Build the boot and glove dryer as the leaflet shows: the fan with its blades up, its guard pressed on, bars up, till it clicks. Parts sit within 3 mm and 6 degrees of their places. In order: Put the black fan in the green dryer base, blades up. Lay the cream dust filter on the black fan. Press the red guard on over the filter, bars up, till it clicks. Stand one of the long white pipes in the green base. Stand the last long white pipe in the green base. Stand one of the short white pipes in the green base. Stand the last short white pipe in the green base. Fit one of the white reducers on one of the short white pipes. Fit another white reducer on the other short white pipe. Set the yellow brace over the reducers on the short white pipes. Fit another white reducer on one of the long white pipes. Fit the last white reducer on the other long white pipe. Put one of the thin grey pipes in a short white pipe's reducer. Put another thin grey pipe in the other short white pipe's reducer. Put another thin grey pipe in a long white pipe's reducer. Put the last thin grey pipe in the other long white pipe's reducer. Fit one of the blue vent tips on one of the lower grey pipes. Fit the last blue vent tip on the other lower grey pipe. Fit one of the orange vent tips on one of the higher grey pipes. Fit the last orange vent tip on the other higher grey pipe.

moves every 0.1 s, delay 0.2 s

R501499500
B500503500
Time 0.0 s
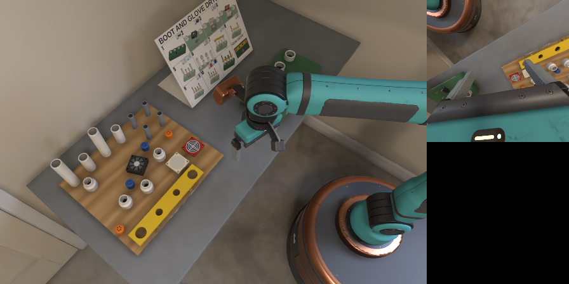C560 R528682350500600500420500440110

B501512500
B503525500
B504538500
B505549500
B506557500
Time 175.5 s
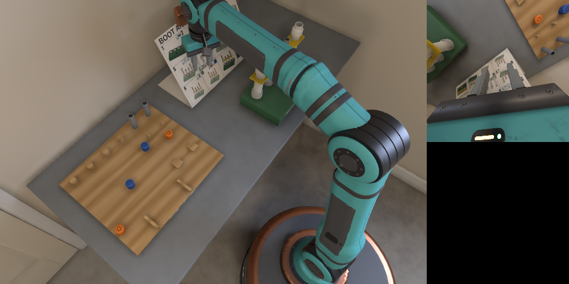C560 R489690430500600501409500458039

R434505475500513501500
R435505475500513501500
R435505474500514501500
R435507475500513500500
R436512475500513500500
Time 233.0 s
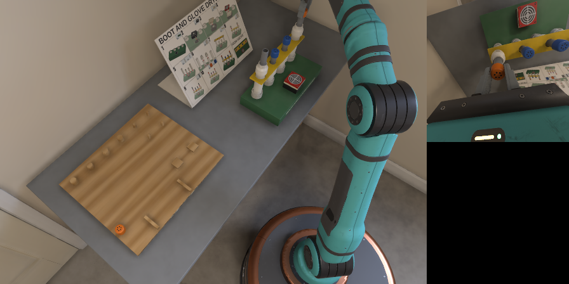C560 R582682488500600500439500421028

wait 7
R500498498500500500519
hold
hold
hold
R500497499
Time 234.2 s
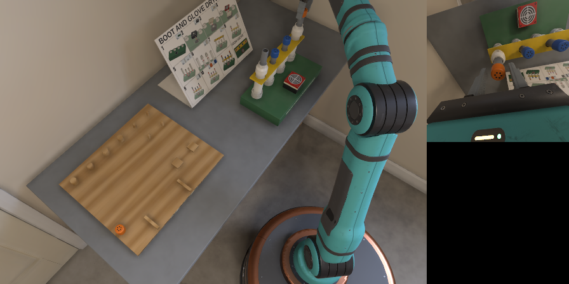C560 R582682488500600500439500421047

R499493499
R499484498
R497471496
R491461491
R479458482
R465464471
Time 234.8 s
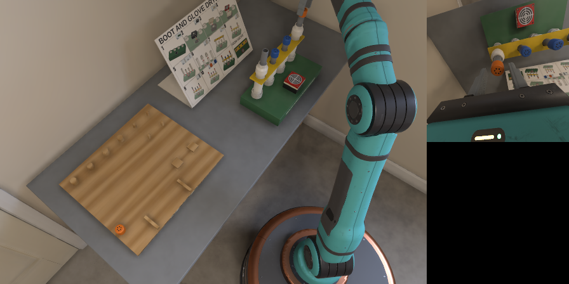C560 R582676488500600500439500421047

R453477459
R446490452
R443501449
R442508448
R443513448
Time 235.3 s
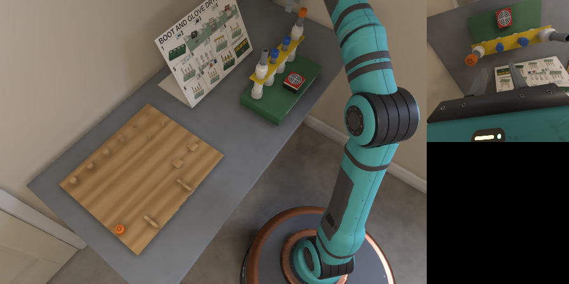C560 R565666474500600500439500421047

R444517447
R445519447
R445520447
R446521447
R447521446
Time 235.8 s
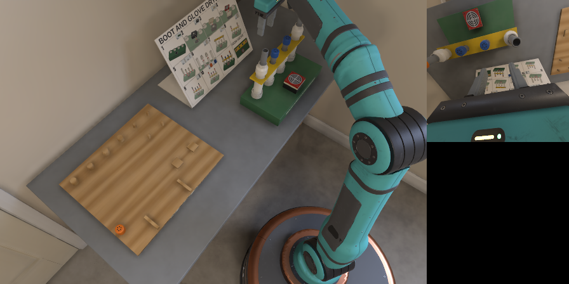C560 R541672452501600500439500421047

R448521446
R448520445
R448521445
R449521444500500501500
R450521444
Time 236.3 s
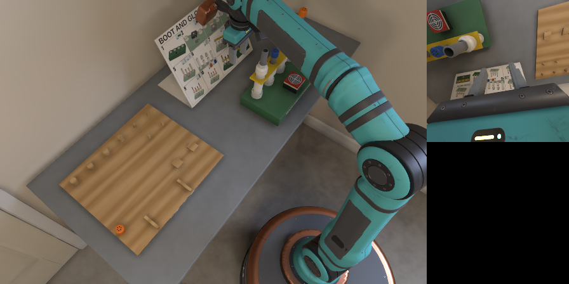C560 R519682430501600500439500421047

R451521443
R451520443
R452520443
R452521442
R453521442
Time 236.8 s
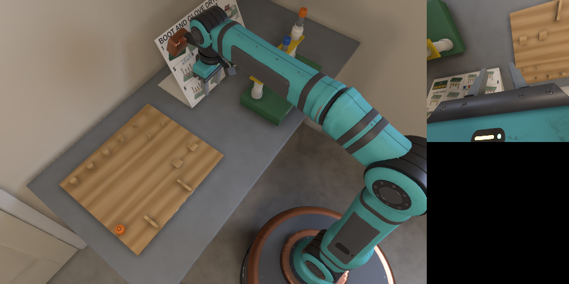C560 R497691406500600500439501421047

R453521441
R454521441
R454521440
R455521440
R456521440
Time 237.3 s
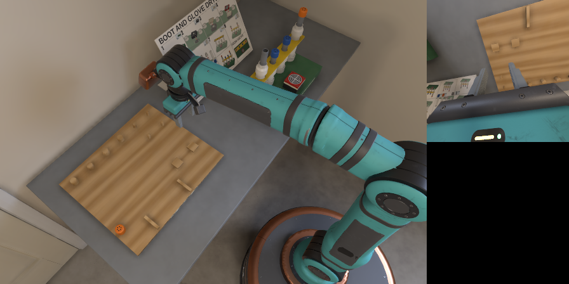C560 R477701382500600501439501421047

R457521440
R457521439
R457520439
R458521438
R459522438
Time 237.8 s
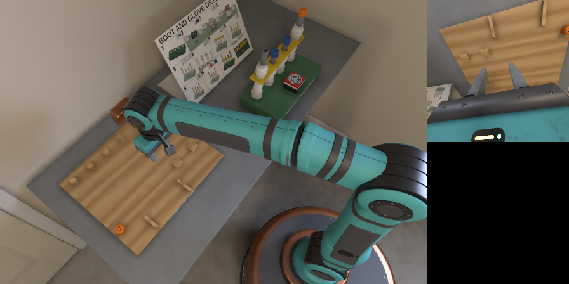C560 R458710356500600501439501421047

R460522438
R461523438
R462523439
R465524443
R469523449
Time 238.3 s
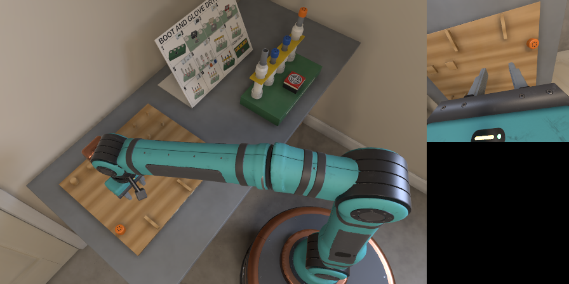C560 R441720330500600501439501421047

R475523458
R481522467
R487520477
R493516488
R498510495
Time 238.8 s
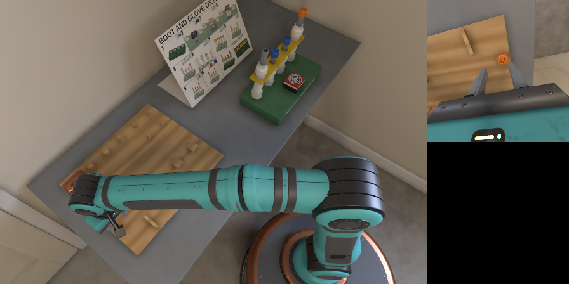C560 R429730311500600500439500421047

hold
R501501500
hold
hold
R501500500
R501503500
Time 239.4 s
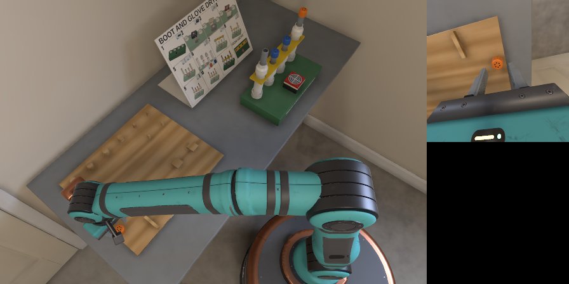C560 R428734309500600500439500421047

R502508500
R502516500500499500500
R502521500
R501522500
R501519500
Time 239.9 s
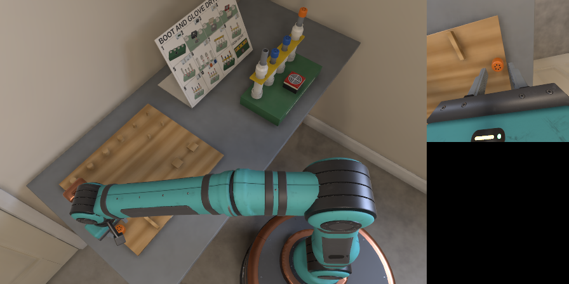C560 R428738309500600500439500421047

R501512500
R501507500
hold
hold
hold
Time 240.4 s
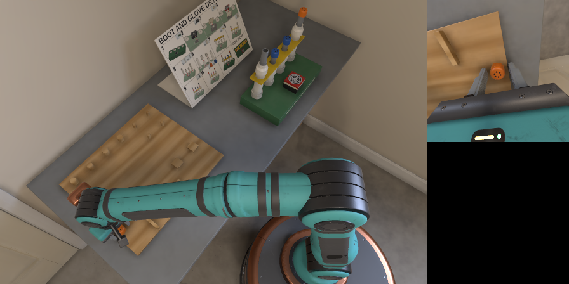C560 R428745309500600500440500420047

R501499500500500500474
hold
hold
hold
hold
R502498500
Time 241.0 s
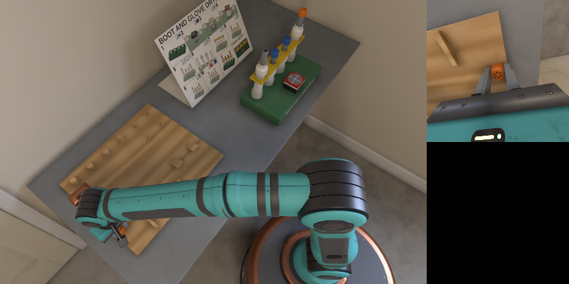C560 R428745309500600500440500420028

R502497500500500500490
R501493500
R501488500
R505477505
R511467511
R521458522
R529455531
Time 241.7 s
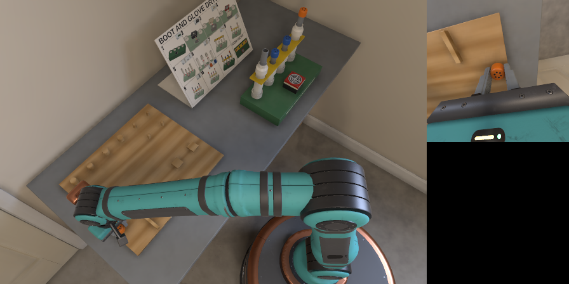C560 R429741310500600500440500420028

R537457540
R540461544
R543465547
R543468548
R545470549
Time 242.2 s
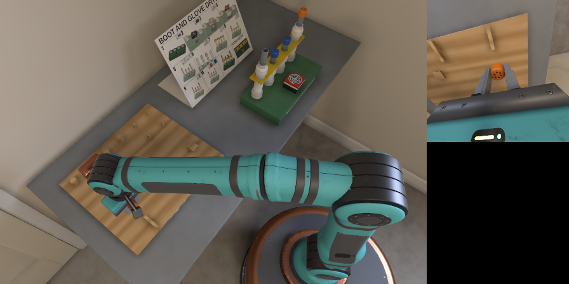C560 R442724324500600499439499420028

R545471549
R546472549
R545473549
R545474550
R545475550
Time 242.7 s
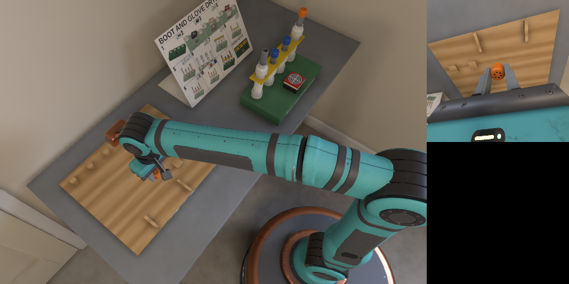C560 R458713343500600499440499420028

R546474550
R546474550
R546474550
R545475551501501500500
R545475551
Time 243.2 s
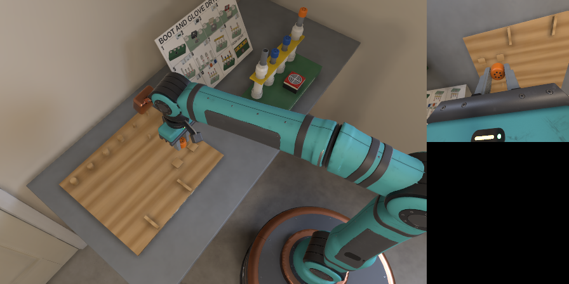C560 R479701366500600499440499420028

R546474550
R546474550
R546474550
R545475551
R545474551
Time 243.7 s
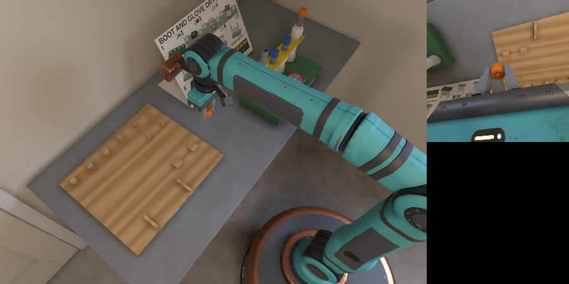C560 R498691387499600500439499421028

R545475551
R545475550
R545476550
R546476550
R546477551
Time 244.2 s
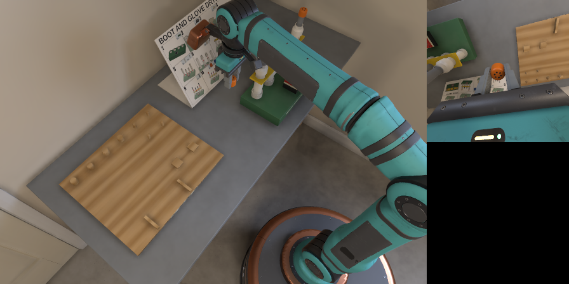C560 R517680408499600500439499421028

R545479551
R542482548
R538486543
R532492535
R525498528
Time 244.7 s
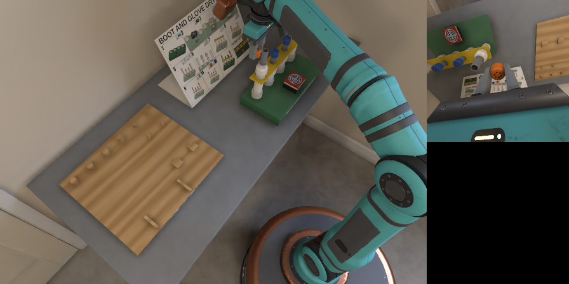C560 R536672429499600500439499421028

R516504517
R508508508
R503506501
R501503499
R500500499
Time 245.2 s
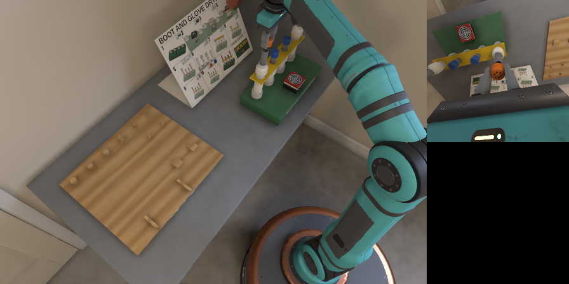C560 R544672439500600500439500421028

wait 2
R500500499
R500503499
R499507498
R499512498
R500516498
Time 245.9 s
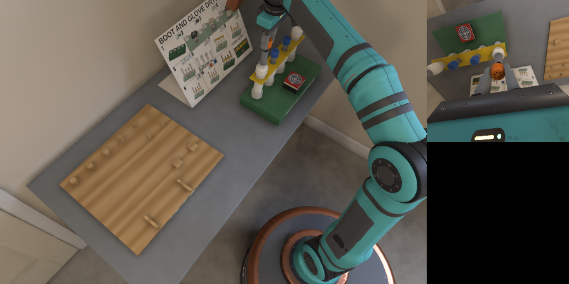C560 R544674439500600500439500421028

R500517499
R500516499
R500512499
R500509499
hold
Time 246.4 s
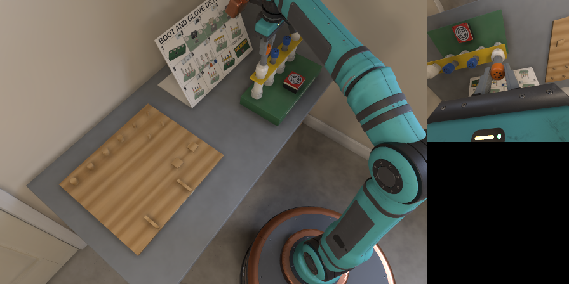C560 R544680439500600500439500421028

hold
R500500499500500500519
hold
hold
R501499498
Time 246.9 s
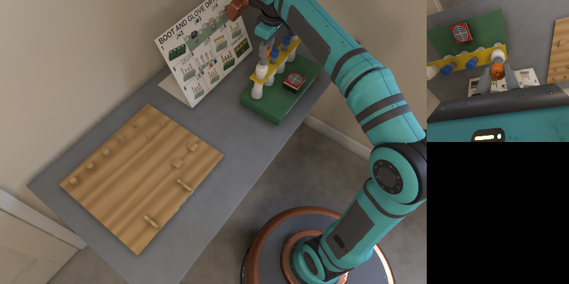C560 R544682439500600500439500421029

hold
R501494498
R501488499500500500540
R504476499500500500540
R510464499500500500540
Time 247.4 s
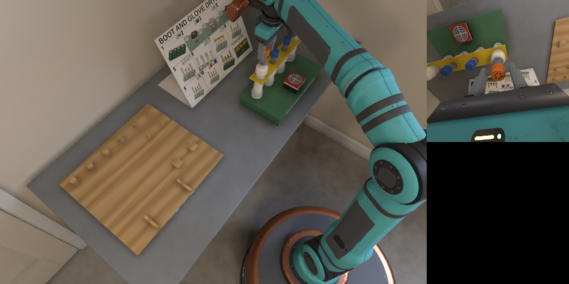C560 R544682439500600500439500421047

R522454498500500500535
R536451496
R549456495
R558464495
R563473495
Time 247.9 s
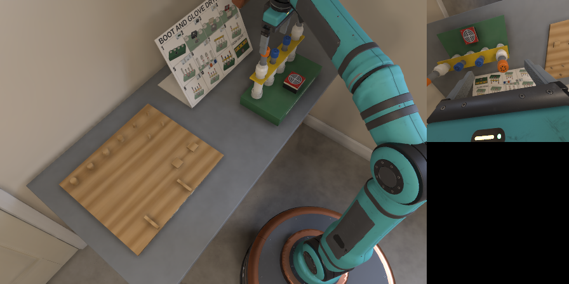C560 R550668438500600500439500421109

R566481495
R563487495
R559491495
R549495496
R540497496
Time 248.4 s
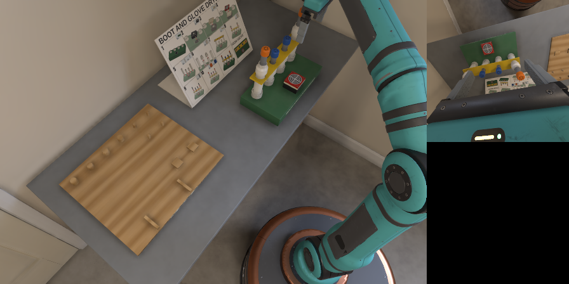C560 R576657437499600500439499421109

R529498496
R519499497
R510499498
hold
hold
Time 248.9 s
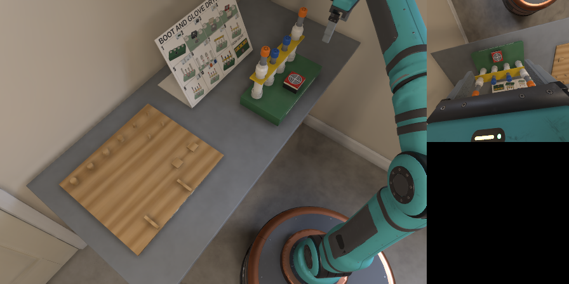C560 R592656435499600500439499421109

hold
R500498498
hold
hold
hold
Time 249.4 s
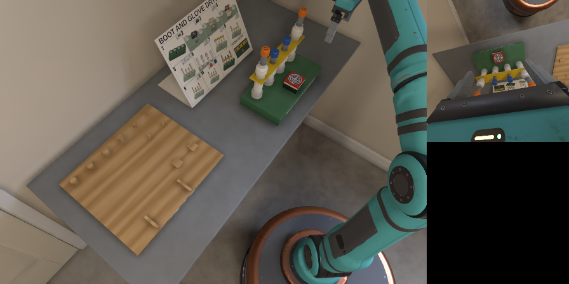C560 R593656436500600500439500421109

hold
hold
hold
hold
hold
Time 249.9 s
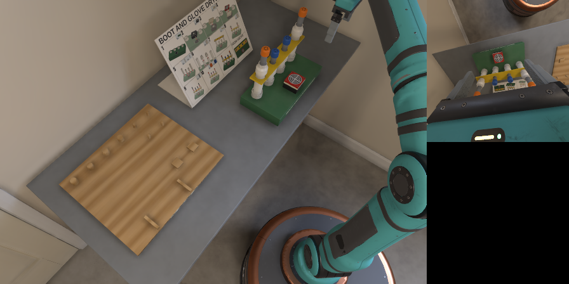C560 R594656435500600500439500421109

done
